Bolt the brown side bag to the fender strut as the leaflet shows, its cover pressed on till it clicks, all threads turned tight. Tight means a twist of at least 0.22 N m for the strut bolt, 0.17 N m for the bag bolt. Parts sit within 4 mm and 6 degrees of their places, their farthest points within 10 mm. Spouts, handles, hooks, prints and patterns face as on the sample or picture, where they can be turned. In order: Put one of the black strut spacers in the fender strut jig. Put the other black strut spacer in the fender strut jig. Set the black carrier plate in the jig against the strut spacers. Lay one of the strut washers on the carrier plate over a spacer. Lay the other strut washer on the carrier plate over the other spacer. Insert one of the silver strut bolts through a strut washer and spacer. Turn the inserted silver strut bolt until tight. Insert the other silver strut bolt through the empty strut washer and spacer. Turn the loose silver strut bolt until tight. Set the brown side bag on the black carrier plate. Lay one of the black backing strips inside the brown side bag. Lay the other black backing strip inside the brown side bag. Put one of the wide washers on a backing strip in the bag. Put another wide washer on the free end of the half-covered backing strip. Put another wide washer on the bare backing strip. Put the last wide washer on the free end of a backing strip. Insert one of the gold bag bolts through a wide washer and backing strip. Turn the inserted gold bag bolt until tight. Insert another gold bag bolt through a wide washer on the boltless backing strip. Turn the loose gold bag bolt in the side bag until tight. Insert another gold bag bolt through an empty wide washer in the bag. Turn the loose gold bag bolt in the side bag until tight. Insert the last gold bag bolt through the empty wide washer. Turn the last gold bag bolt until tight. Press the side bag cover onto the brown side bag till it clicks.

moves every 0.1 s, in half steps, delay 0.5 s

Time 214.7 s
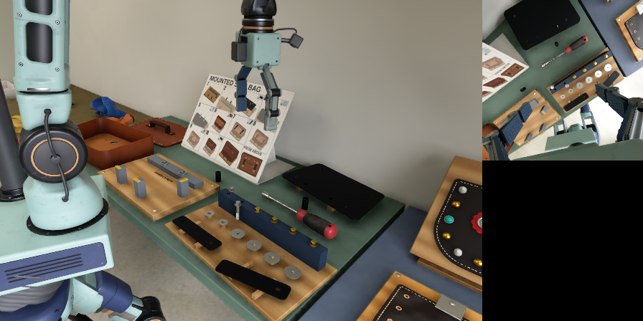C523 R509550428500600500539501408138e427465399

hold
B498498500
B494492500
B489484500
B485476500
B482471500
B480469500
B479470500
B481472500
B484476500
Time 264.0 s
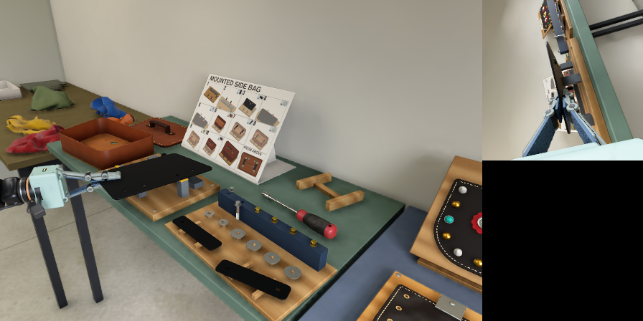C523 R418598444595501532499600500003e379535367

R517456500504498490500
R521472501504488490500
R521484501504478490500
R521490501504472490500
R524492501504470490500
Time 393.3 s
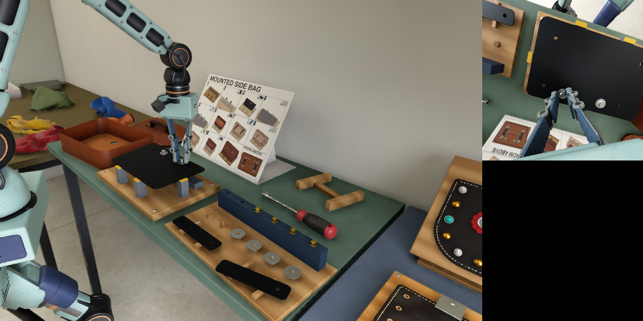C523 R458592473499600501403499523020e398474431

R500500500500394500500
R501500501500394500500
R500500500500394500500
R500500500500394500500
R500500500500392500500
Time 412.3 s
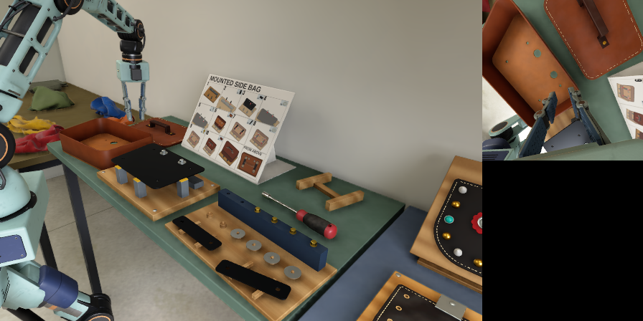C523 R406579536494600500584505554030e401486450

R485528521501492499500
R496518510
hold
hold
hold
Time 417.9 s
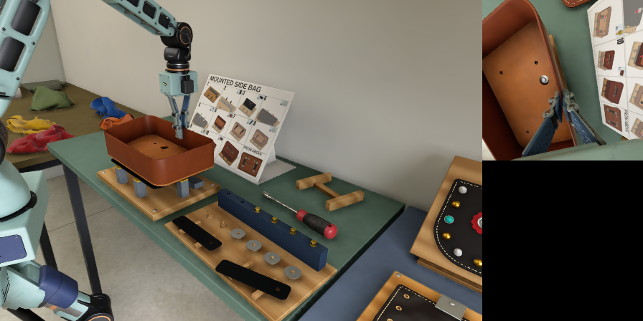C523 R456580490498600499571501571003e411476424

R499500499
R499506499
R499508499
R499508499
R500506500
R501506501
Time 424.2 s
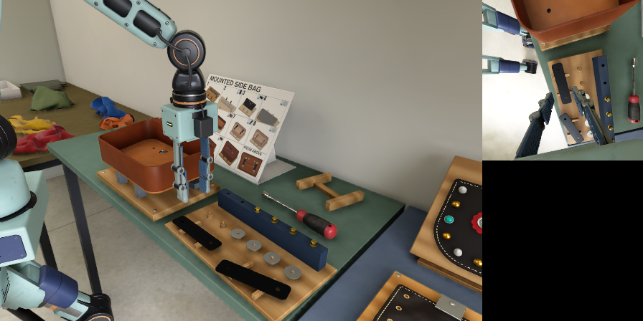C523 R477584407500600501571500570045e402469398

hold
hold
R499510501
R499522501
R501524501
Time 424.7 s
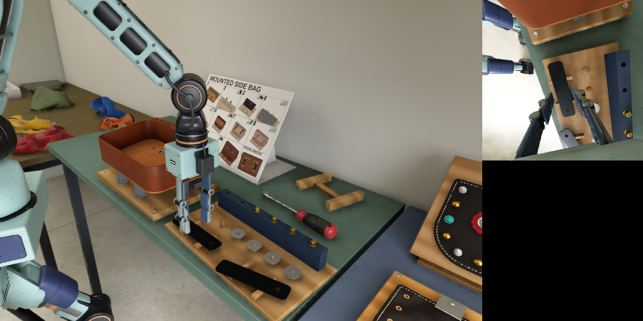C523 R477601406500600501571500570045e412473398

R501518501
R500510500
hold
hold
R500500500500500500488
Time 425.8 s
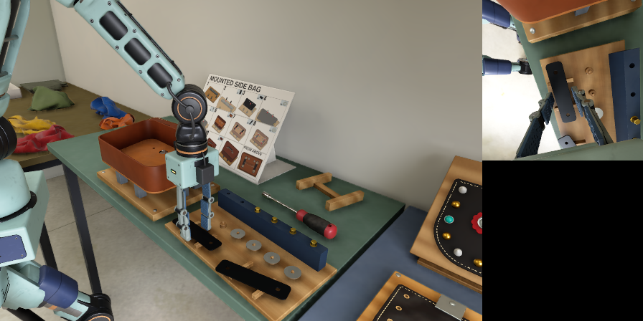C523 R477606406500600501571500570042e415474398

R500500500
hold
R500496500500502500500
R500480500500504500500
R500458500500506500500
R500432500500516500500
R500410500500528500500
R497400503500532500500
R496398507500532500500
R487414519500530500500
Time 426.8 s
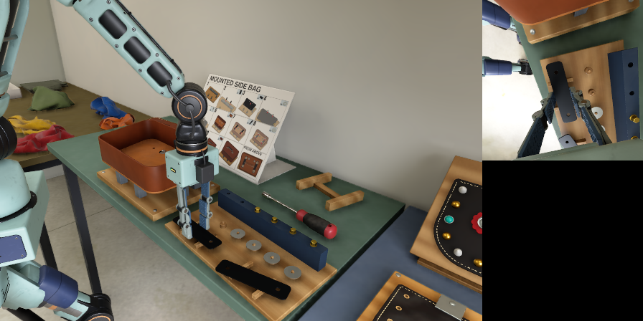C523 R477604406500600501572500569036e414474398

R478432534501530501500
R464454554500530503500
R454472570499530501500
R446490581500532500500
R443498587501534501500
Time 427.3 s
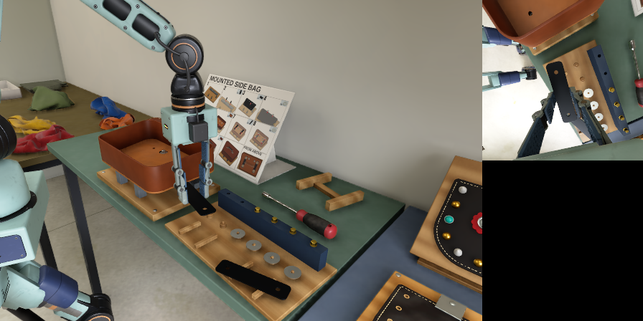C523 R477580407501600501586499550036e399468399

R443500587501534501500
R442500588501534501500
R442500588503534500500
R442500588501534501500
R443500587501534501500
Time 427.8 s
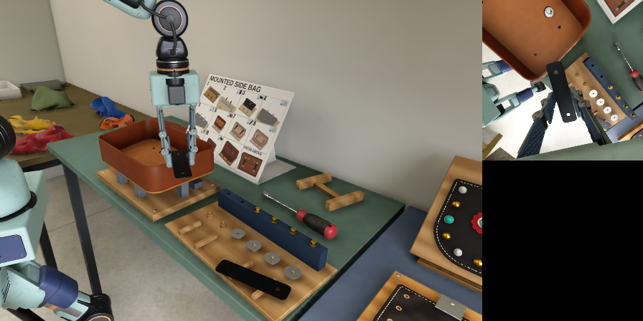C523 R466569423501600500597499523036e387465401

R442500588501536501500
R443500587500536500500
R443498587500534500500
R442500588503534500500
R443502587503534500500
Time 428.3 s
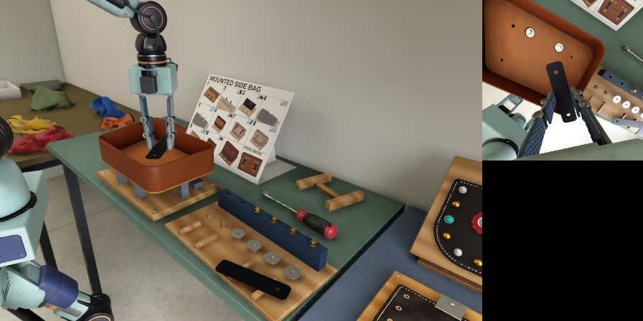C523 R450569447501600500600499491036e381465403

R447508583501534501500
R451520575501532501500
R465534553503526500500
R481546531503522500500
R492562511501520501500
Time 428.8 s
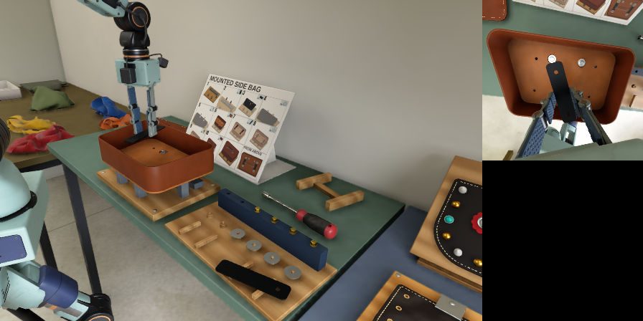C523 R433569471501600499591499459036e383465407

R499572501501520501500
R500560500
R501538499501504499500
R501518499
hold
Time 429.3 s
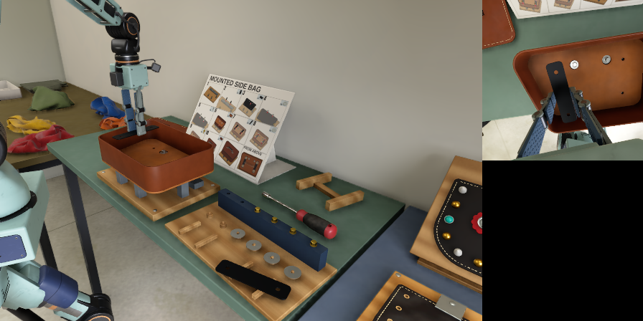C523 R423575487501600499579499438036e390467415

hold
R499504499
R499510499500500503500
R500508500
hold
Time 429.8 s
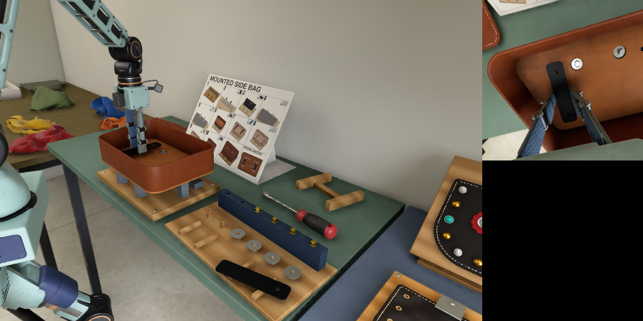C523 R422590488500600500571500429036e396470420

hold
hold
R500500500500500500510
hold
hold
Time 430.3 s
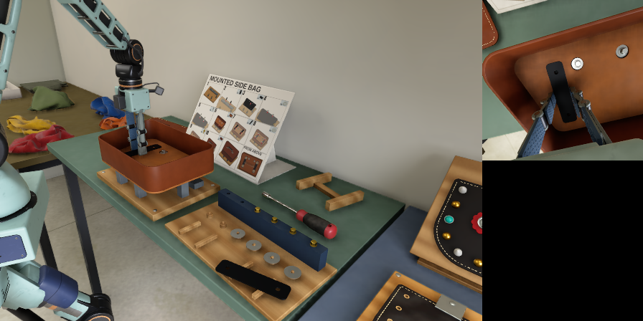C523 R422591488499600500571501429036e397470421

hold
hold
hold
R500480500500496500500
R500456500500492500500
R503432494500484500500
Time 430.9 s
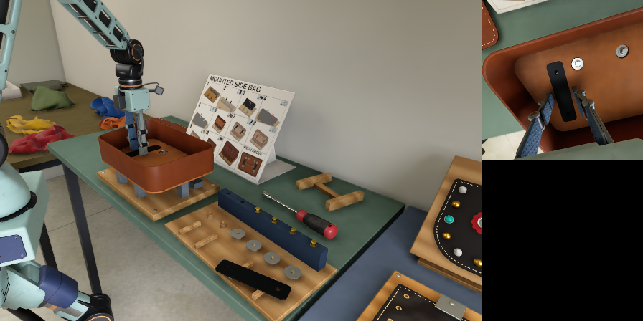C523 R422591488499600500571501429046e397470421

R510420487500476500500
R521426473500474500500
R532442459499476499500
R546466439497474500500
R556484423499472501500
R561494414500470500500
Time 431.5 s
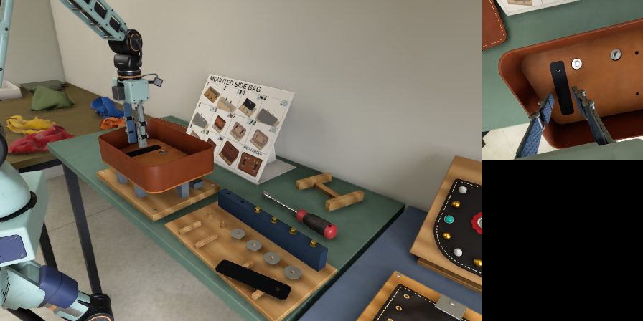C523 R422582487499600500575501434046e393468417

R561498414500468500500
R561500414497468500500
R564502412497470500500
R563500413499470499500
R563500413499468499500
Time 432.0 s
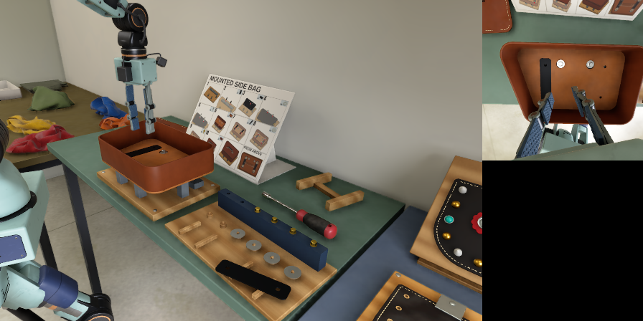C523 R432569474499600500589501455046e385466408

R563500416499468499500
R564500414499468499500
R564500412499468499500
R563500413499470499500
R561500414499470499500
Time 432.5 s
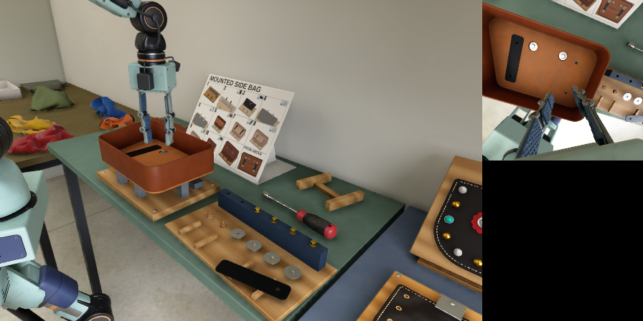C523 R450569450499600500598501483046e383465404

R561502414499468499500
R563502413499468499500
R561500414499470499500
R563500413499470499500
R563500413499468499500
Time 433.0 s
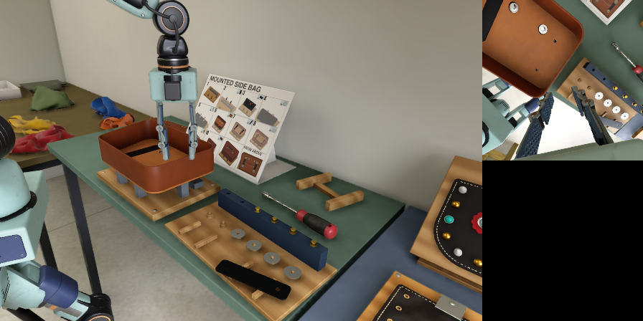C523 R467569427500600500599500512046e390466402

R563500413499468499500
R561500414499470499500e552524464
R563504413500470500500
R560510419500470500500
R550526434499472499500
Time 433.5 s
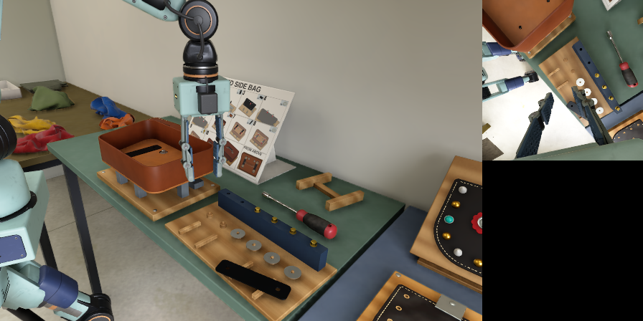C523 R483569405500600500593500538046e402469398

R539546449499474499500
R522568469500474497500
R513588481500474497500
R506594494499474499500
R501590501499474499500
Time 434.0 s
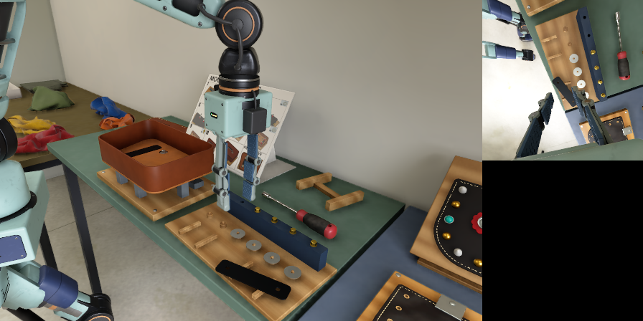C523 R500570381499600501578500563046e418477388

R499570501499484499500
R497548500
R500522500
hold
hold
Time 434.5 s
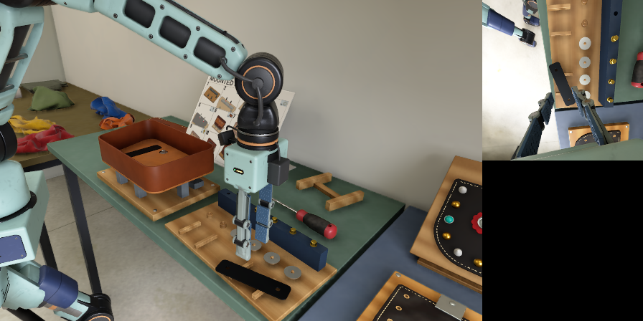C523 R508587371500600501559499581046e428485382

R500512500
R500524500503502500500
R500524500
R500516500
R500508503
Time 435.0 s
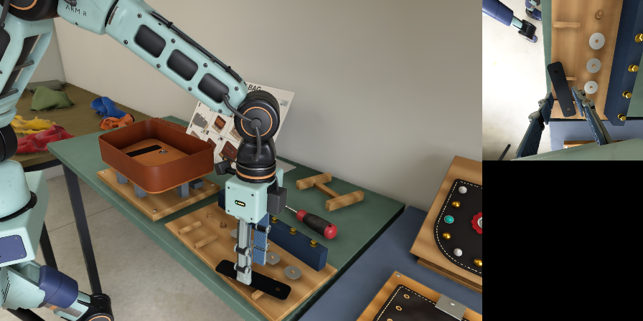C523 R508601371500600500551500586046e431488381

hold
R500500500
hold
R500500500500500500487
hold
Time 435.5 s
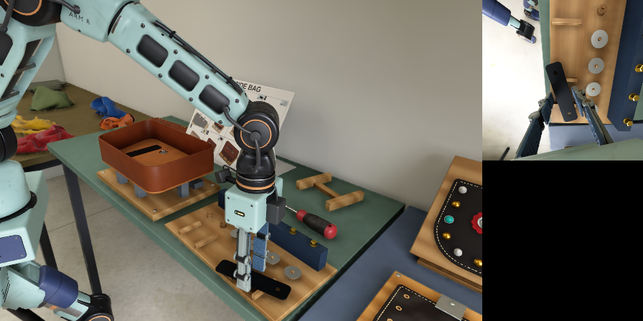C523 R508605371500600501552499585046e433489380

hold
hold
hold
hold
R500482500500502500496
R500460500500506500500
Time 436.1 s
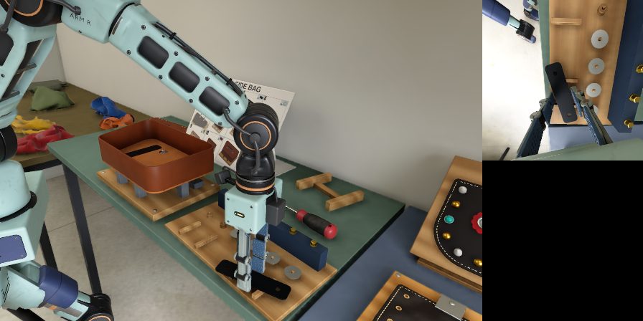C523 R508606371500600501552499585037e433490380

R500434500500518500500
R500418500500528500500
R500410500500534500500
R499408501500536500500
R490414513500534500500
R483424528500532500500
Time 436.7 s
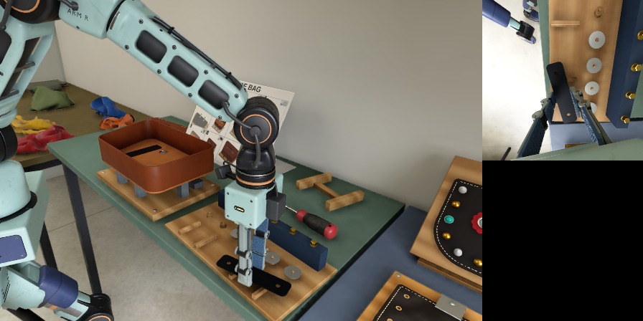C523 R508601371501600501554499584036e431488380

R474442547499532501500
R462462561500534503500
R454482573501536501500
R451494578500536500500
R451500581500536500500
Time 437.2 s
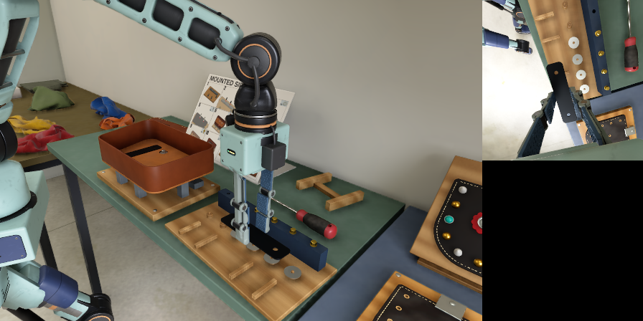C523 R507578372501600501577498564036e423481385

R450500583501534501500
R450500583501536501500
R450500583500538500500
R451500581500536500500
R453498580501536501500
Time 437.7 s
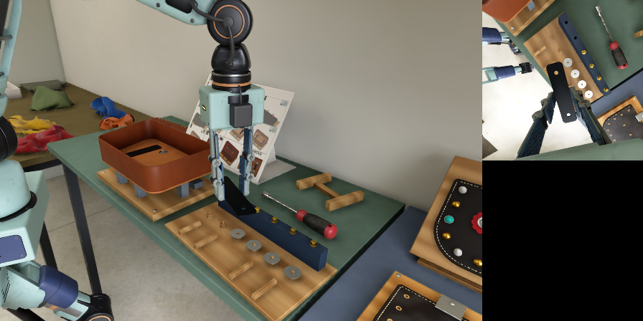C523 R496569389501600500593499536036e412473394

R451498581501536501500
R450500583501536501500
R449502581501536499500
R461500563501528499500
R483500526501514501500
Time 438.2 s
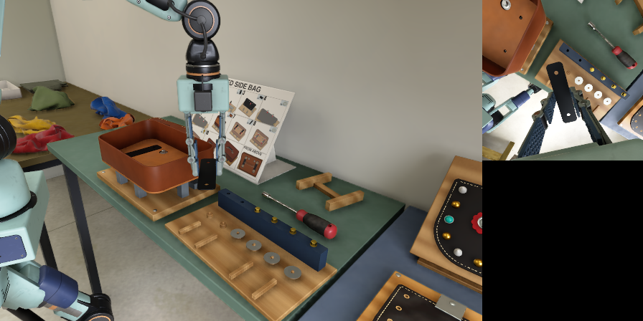C523 R483569412501600499600499503036e400468400

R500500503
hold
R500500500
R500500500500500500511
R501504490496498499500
